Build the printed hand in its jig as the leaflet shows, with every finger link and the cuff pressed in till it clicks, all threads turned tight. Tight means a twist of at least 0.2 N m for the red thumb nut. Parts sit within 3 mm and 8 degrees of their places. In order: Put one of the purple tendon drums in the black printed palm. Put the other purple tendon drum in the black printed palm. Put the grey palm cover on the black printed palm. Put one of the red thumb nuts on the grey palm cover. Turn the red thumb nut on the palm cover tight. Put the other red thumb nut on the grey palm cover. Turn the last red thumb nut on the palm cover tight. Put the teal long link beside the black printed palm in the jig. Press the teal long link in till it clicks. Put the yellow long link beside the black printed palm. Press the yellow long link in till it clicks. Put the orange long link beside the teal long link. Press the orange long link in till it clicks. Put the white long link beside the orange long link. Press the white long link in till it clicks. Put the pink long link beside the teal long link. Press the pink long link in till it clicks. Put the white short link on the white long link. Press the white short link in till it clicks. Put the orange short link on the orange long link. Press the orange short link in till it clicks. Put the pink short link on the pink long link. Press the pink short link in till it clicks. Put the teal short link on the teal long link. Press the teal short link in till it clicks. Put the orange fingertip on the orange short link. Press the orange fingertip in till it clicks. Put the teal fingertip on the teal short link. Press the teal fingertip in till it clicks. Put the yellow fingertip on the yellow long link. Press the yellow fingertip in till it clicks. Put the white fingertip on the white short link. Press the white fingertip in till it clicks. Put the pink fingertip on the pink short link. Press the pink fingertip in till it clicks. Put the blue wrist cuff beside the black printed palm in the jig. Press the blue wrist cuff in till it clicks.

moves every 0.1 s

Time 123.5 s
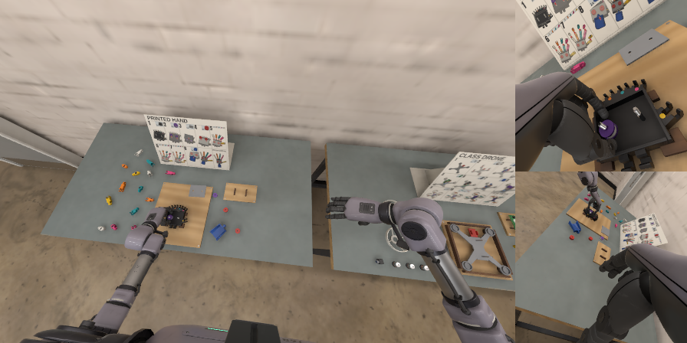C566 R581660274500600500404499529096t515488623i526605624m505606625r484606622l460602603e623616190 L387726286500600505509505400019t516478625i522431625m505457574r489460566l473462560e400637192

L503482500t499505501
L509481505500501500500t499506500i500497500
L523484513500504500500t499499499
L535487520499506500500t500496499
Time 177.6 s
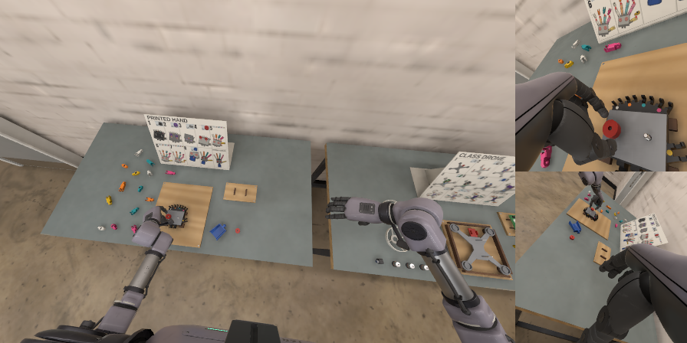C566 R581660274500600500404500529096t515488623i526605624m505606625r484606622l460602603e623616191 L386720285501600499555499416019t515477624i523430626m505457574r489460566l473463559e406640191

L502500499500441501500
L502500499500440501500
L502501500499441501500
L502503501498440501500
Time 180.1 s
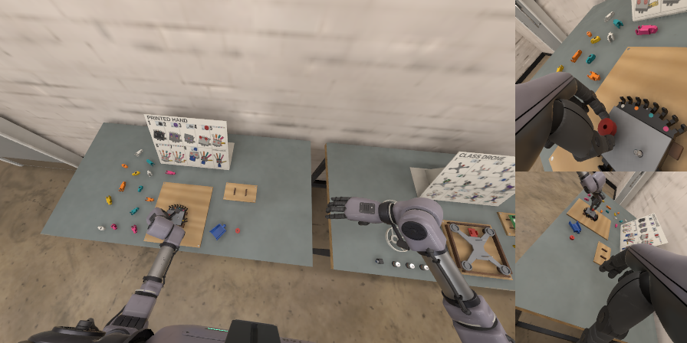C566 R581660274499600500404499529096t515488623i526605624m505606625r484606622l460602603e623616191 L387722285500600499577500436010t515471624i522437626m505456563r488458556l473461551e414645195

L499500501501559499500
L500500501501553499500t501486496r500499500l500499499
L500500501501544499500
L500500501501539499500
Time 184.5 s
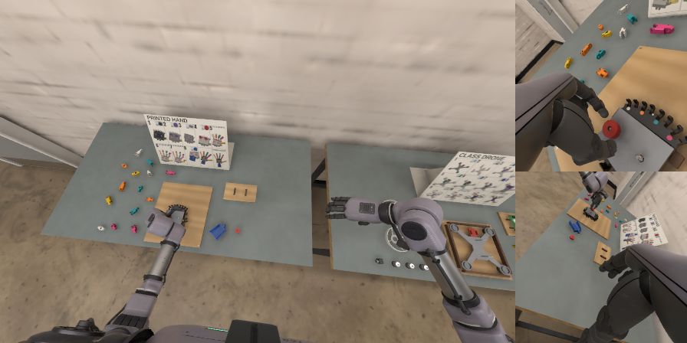C566 R581660274500600500404500529096t515488623i526605624m505606625r484606622l460602603e623616191 L387720285501600500594499465020t515478624i523430626m505456574r489460566l473463559e414645196

L502500501500441501500
L502502501499440501500
L503505501498441501500t500499500i500502500
L502505500498450501500t500495500i499506500
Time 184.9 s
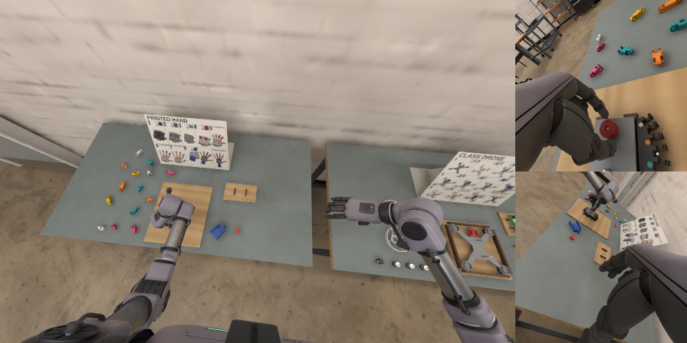C566 R581660274500600500404500529096t515488623i526605624m505606625r484606622l460602603e623616190 L388722285501600501589499546019t515477624i522431626m505456574r489460566l473463559e423649216

L501504500498461501500
L501502500499476500500t500495500i499506500
Lt500496500i499506500
Lt500496500i500502499
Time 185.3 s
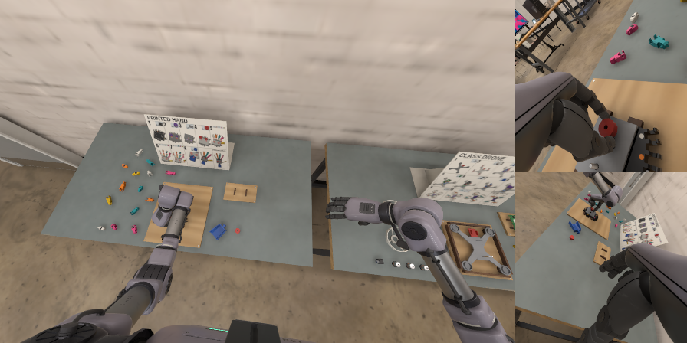C566 R581660274500600500404500529096t515488623i526605624m505606625r484606622l460602603e623616191 L388722285500600501572500569012t515473625i522436627m505456574r489460566l473463559e423649226

L500500500499500500500t501497499i500506498
Lt501491497i499510496m500500498r500500498l500499498
Lt502486496i499516495m500500497r500500497l500500497
Lm500500497
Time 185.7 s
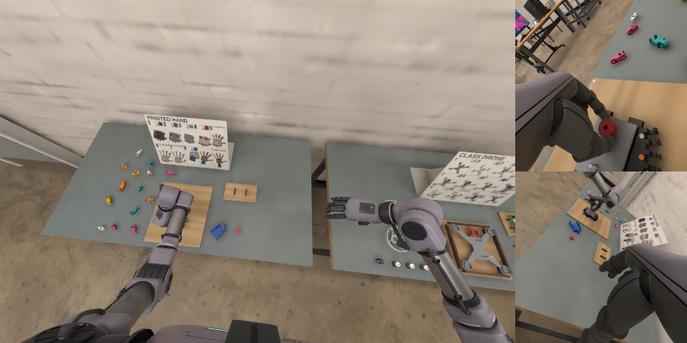C566 R581660274500600500404499529096t515488623i526605624m505606625r484606622l460602603e623616191 L388722285500600500572500569010t514471624i522438626m505456572r489460564l473462557e424649227

Lm500500497r500500497l500500498
L500500500500501500500m500500497r500500497l500500498
L500500500500511500500m500500497l500500498
L500500500500524500500m500500497r500500497l500500498
L499501499500539500500t502488497i499513496m500500497l500499498
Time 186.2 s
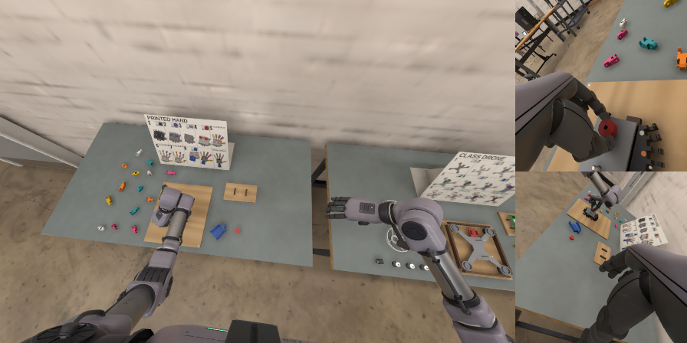C566 R581660274500600500404500529096t515488623i526605624m505606625r484606622l460602603e623616191 L388722285500600500582500557010t515471624i522438626m505456568r489460560l473463555e424649223

L499501499501552500500t502486496i499514495m500500497r500499497l500499498
L499500499501558500500m500500497l500499498
L499500499501560500500m500500497r500499498l500499498
L499500500501560500500m500499498r500499498
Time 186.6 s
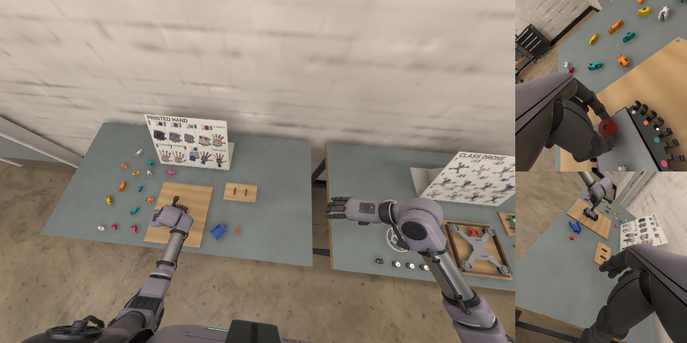C566 R581660274499600500404499529096t515488623i526605624m505606625r484606622l460602603e623616191 L387723285500600499598500482009t515471624i522438626m505456564r488459557l473461552e420648203

L499500500501560500500
L499500501501552500500
L500500500501540499500r500499499l500499499
L500500500501525499500
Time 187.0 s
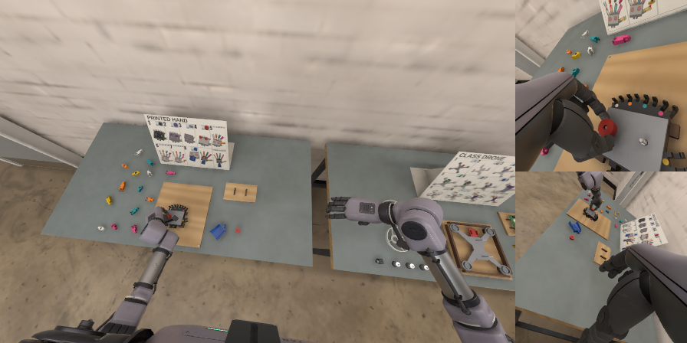C566 R581660274499600500404499529096t515488623i526605624m505606625r484606622l460602603e623616191 L387723285500600500561500420010t515471624i522438626m505455563r488458556l472461551e408641191

hold
hold
L500500500500500500500
L500500500500501500500t502485496i499516494r500500501
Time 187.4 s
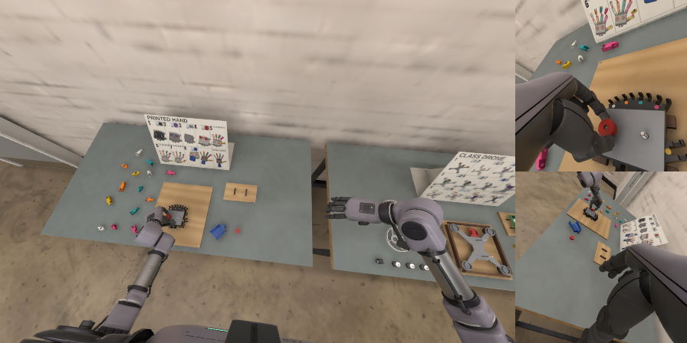C566 R581660274500600500404500529096t515488623i526605624m505606625r484606622l460602603e623616191 L387723285500600500553500415010t515471624i522438626m505455563r488457555l472460551e406640191

L500500500500508500500t503474490i498527487m500500501l500500501
L500500500500518500500t504470488i498530485
L500500500500527500500t503478493i498522491m500500499l500499500
L500500500500532500500t504480493i498521491r500500499l500500499
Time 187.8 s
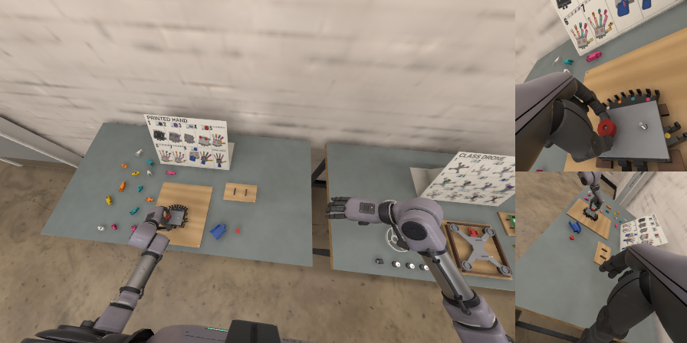C566 R581660274500600500404499529096t515488623i526605624m505606625r484606622l460602603e623616191 L387723286500600500527500404009t513470624i522438625m505455563r488457556l472459551e402638190

L500500500500535500500t505476491i498525488
L500500500499536500500t506472489i498529486
L500500500499535500500t506468486i497532483
L500500500499535499500t506465484i497535480
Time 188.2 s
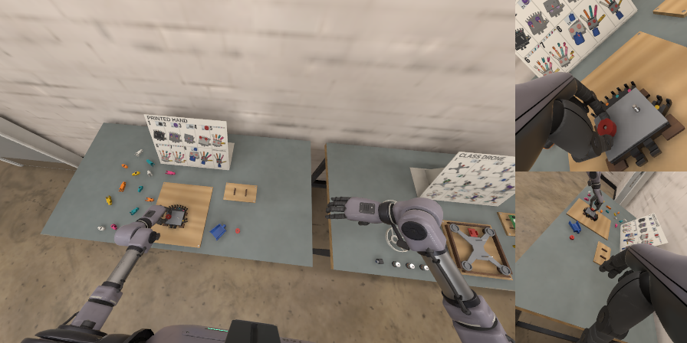C566 R581660274500600500404499529096t515488623i526605624m505606625r484606622l460602603e623616190 L387723286499600500477500403008t513470623i522438625m505455562r488457555l472460550e391632194

L500500500499536499500t507464483i497537479
L500500500500536499500
L501499500500536499500
L501499500499536499500
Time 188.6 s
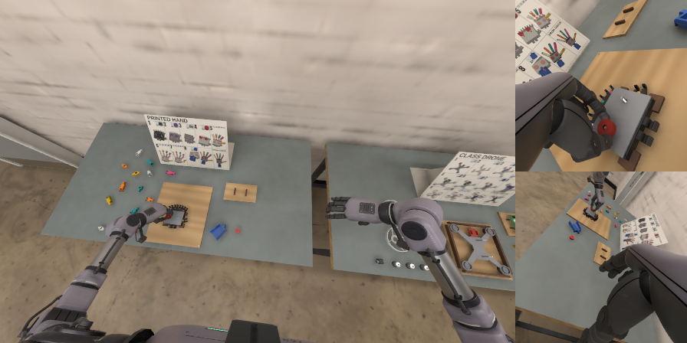C566 R581660274500600500404500529096t515488623i526605624m505606625r484606622l460602603e623616190 L387723286500600501432500426008t513469623i522438625m505455562r488457555l472460550e383627204

L502499500499536499500
L501499500499536499500
L501500499499533500500
L501500499499528500500
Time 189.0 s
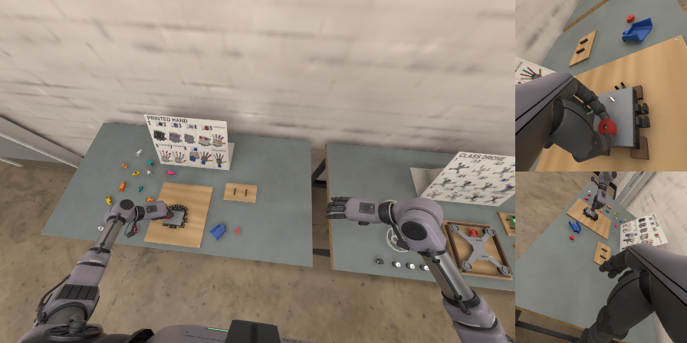C566 R581660274500600500404500529096t515488623i526605624m505606625r484606622l460602603e623616190 L387722287500600500406500466008t515470624i522438625m505455562r488457555l472460550e385630217

L501500498499518500500
hold
L501501498500502500500
hold
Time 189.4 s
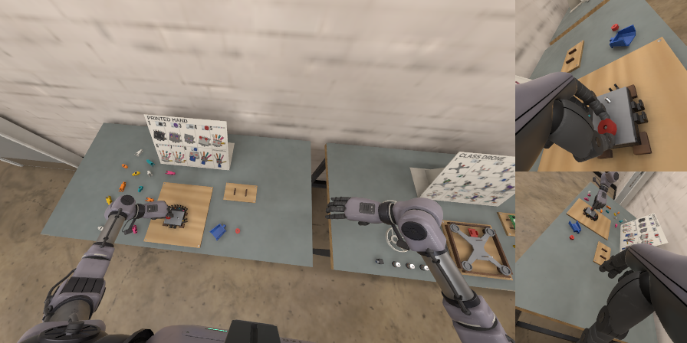C566 R581660274500600500404499529096t515488623i526605624m505606625r484606622l460602603e623616190 L388722287500600501403501477008t516470624i522438625m505455562r488457555l472460550e387631221

hold
L501500498499507500500
L501500498499514500500
L501501499500520500500
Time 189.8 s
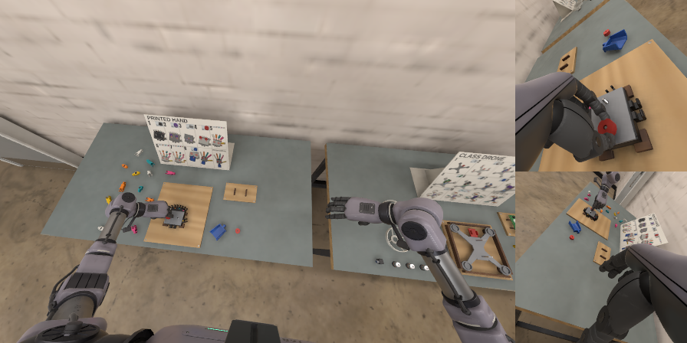C566 R581660274500600500404500529096t515488623i526605624m505606625r484606622l460602603e623616190 L388722286501600500401501490008t517470624i522438625m505455562r488457555l472460550e388632223

L501501498500522500500
L501501498499521500500
L500501498499518501500t502463483
L500500498499511501500
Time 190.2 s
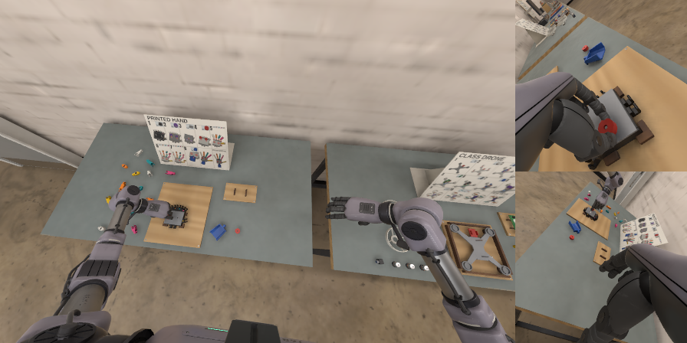C566 R581660274500600500404500529096t515488623i526605624m505606625r484606622l460602603e623616190 L388722287501600500401500517009t518470624i522438625m505455562r488457555l472460550e393634231

Lt500463482i497536479
hold
Lt499471488i497529486
L500501498500497500500t500490498i499510497
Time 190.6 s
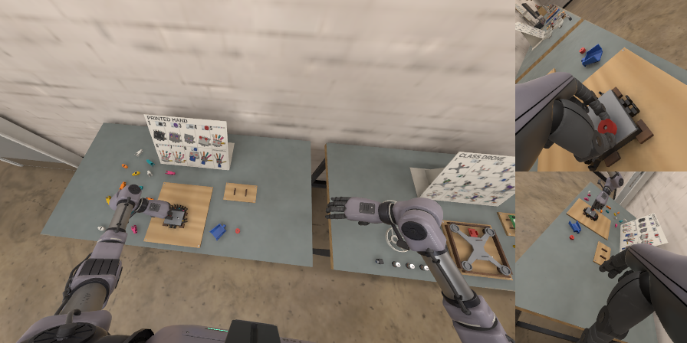C566 R581660274500600500404499529096t515488623i526605624m505606625r484606622l460602603e623616190 L388722286500600500402500518009t518471624i522438625m505455562r488457555l472460550e393634232

L500501498500494500500t501500500i500499500
L500500498500495500500t501500500
L499500499t500500499i500499500
Li500499500
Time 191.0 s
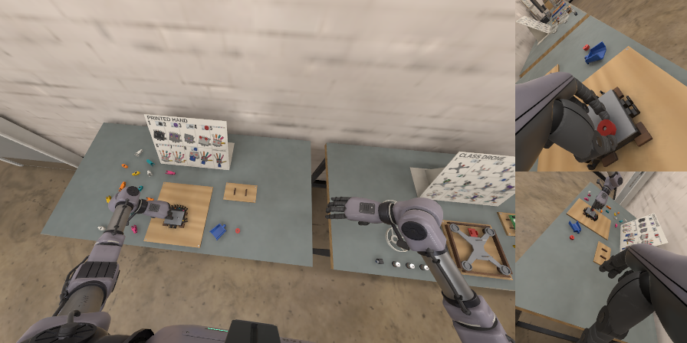C566 R581660274500600500404499529096t515488623i526605624m505606625r484606622l460602603e623616191 L388722286501600500401501512013t518473624i522436626m505455562r488457555l472460550e392634230

Lt500502500i500498500
L500500500t500506500i501493500m500501503r500501503l500501503
Lt499506500m500501506r500501505l500501504
Lt498503500i500496500r500500506l500501505
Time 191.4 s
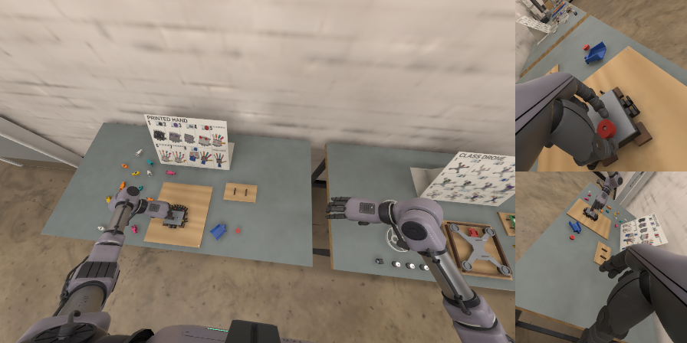C566 R581660274500600500404500529096t515488623i526605624m505606625r484606622l460602603e623616191 L388722286501600500401501512020t517478624i523430626m505456566r488458559l473461553e392633230

L500496500m500500506r500501505l500501505
L500488500t498499500m500500506r500501505l500501504
L504485499500499500500m500500505r500502504l500501504
L515491497500497500500m500500504r500501503
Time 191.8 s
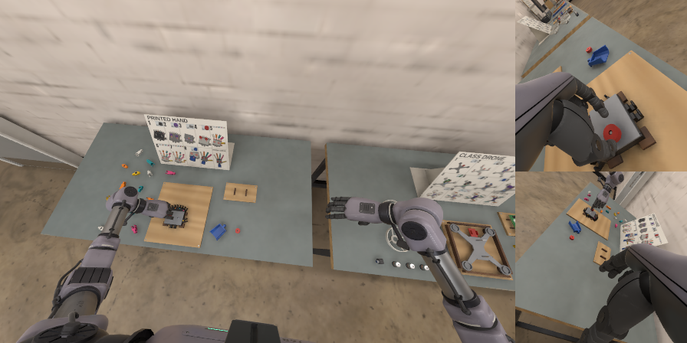C566 R581660274499600500404499529096t515488623i526605624m505606625r484606622l460602603e623616191 L389718286500600500401500511020t515478624i523430626m505456573r489460565l473462559e389632227

L530496494500495500500t500502500i500498500
L545498491500493500500r500500501
L552497490500491500500
L556497489500490499500
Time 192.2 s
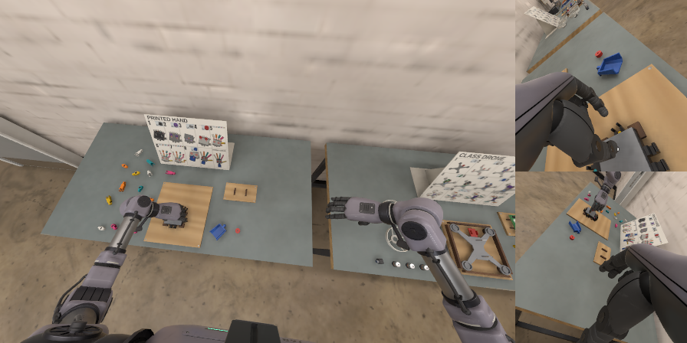C566 R581660274500600500404500529096t515488623i526605624m505606625r484606622l460602603e623616191 L408717282499600500400499500023t515479624i523428626m505456574r489460566l473462559e391634215

L556497489500491499500
L556497489500491499500
L556497490500490500500
L556497489500490500500
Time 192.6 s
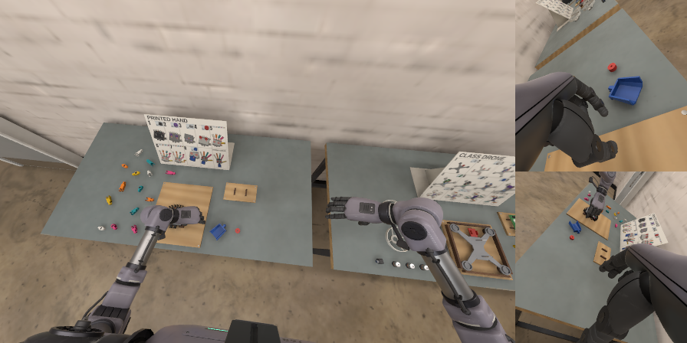C566 R581660274500600500404500529096t515488623i526605624m505606625r484606622l460602603e623616191 L431715277500600500401500486023t515480624i523428626m505456574r489460566l473462559e402641203

L556497489500491500500
L555497489500491500500
L553497490500491500500
L548497491500492499500
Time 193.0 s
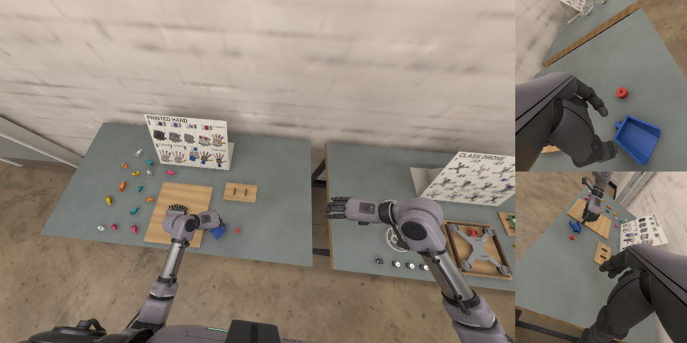C566 R581660274500600500404500529096t515488623i526605624m505606625r484606622l460602603e623616191 L454714273500600500404500473023t515480624i523428626m505456574r489460566l473462559e426647193

L538498493500494500500
L525498495500496500500
L514499497500498500500
L505500499
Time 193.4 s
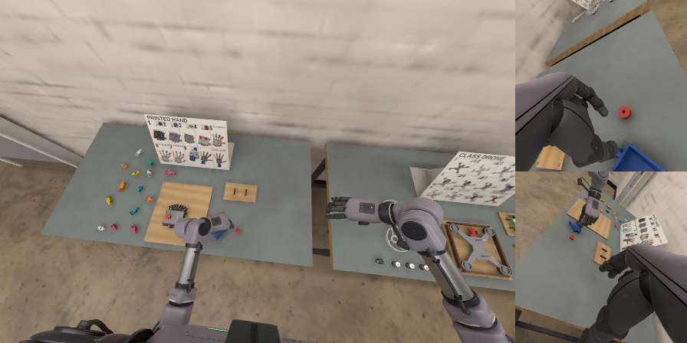C566 R581660274500600500404500529096t515488623i526605624m505606625r484606622l460602603e623616191 L463714271500600500405500468023t515480624i523428626m505456574r489460566l473462559e441648188

hold
hold
hold
B500496500
B500485500
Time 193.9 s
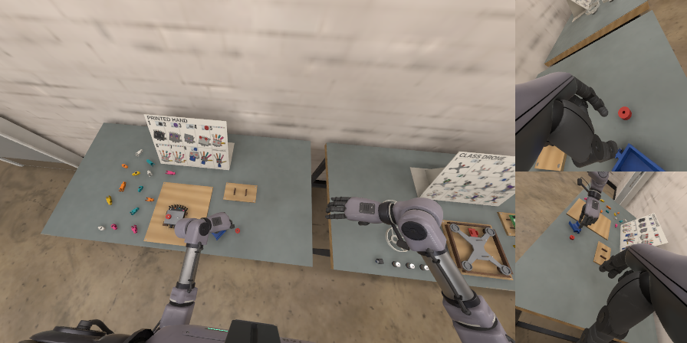C566 R581660274499600500404499529096t515488623i526605624m505606625r484606622l460602603e623616190 L463714271500600500405500468023t515480624i523428626m505456574r489460566l473462559e442648188

B500472500
B499466500
B499473500
B500487500
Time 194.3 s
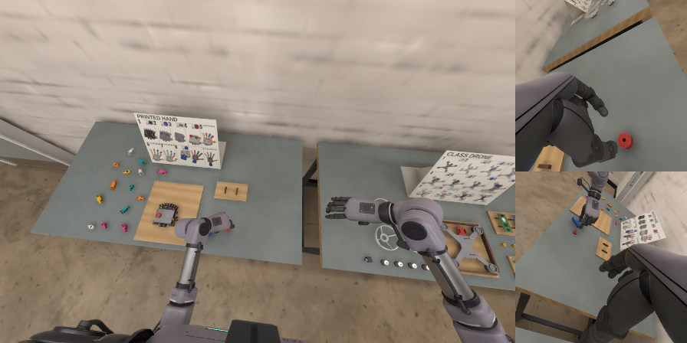C566 R582660274500600500404500529096t515488623i526605624m505606625r484606622l460602603e622616191 L464714271500600500405500468023t515480624i523428626m505456574r489460566l473462559e441648189

hold
hold
hold
hold
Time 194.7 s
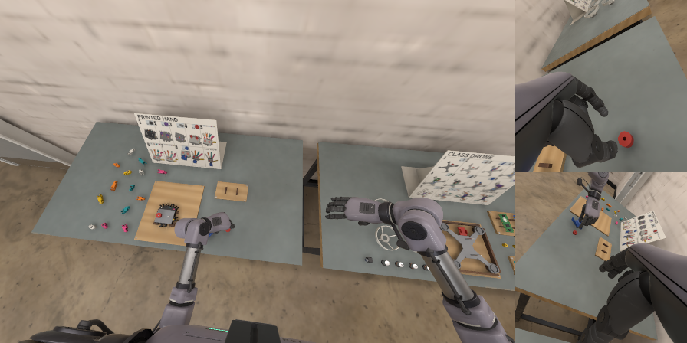C566 R581660274500600500404500529096t515488623i526605624m505606625r484606622l460602603e623616191 L463714271500600500405500468023t515480624i523428626m505456574r489460566l473462559e442648188

hold
L500506500500499500500
L500514500500498500500
L500525500500497500500
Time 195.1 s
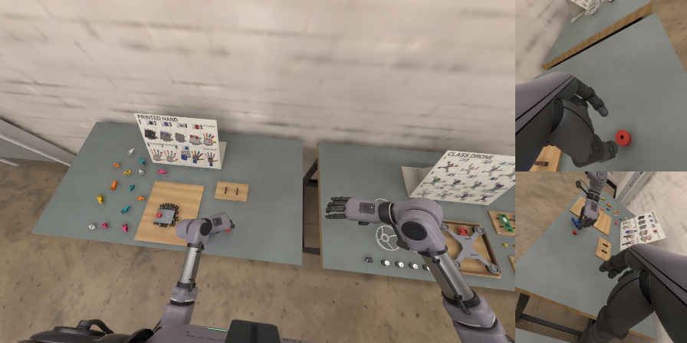C566 R581660274500600500404500529096t515488623i526605624m505606625r484606622l460602603e623616191 L463718271500600500406500466023t515480624i523428626m505456574r489460566l473462559e442648189

L500531501500496500500
L501529501501496500500
L501522500t500499500i500502500
L500514499t500495500i500506500
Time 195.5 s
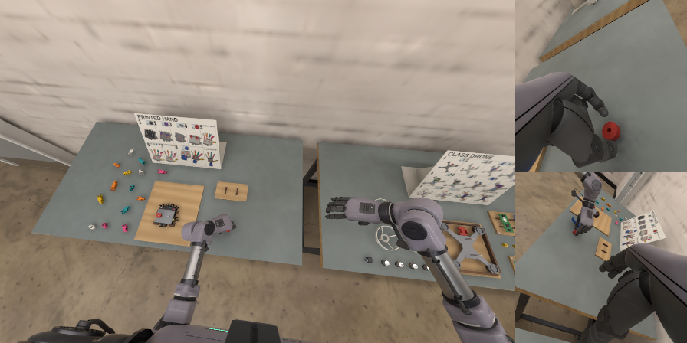C566 R581660274500600500404500529096t515488623i526605624m505606625r484606622l460602603e623616191 L464729271500600500407500462022t515479624i523429626m505456574r489460566l473462559e442649191

L499507500
L500503500i500506500
Lt500497501i500506500
Lt500497501i500506500
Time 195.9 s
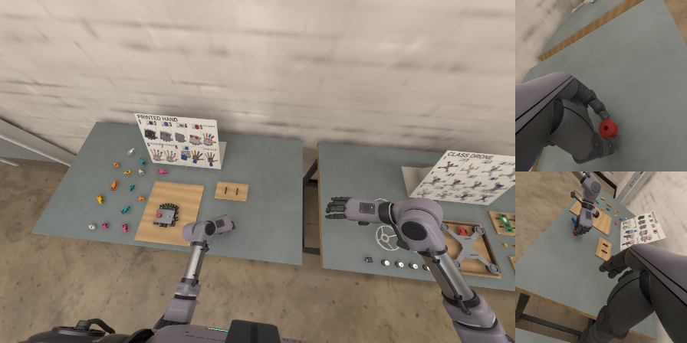C566 R581660274500600500404500529096t515488623i526605624m505606625r484606622l460602603e623616191 L464730271500600500407500463013t515474625i522436626m505456574r489460566l473462559e442649192

Lt500496500i500506500
Lt500498499i500502499
Lt500493498i499507498m500500499r500500499l500500499
Lt501488497i499512496m500500497r500500497l500500497
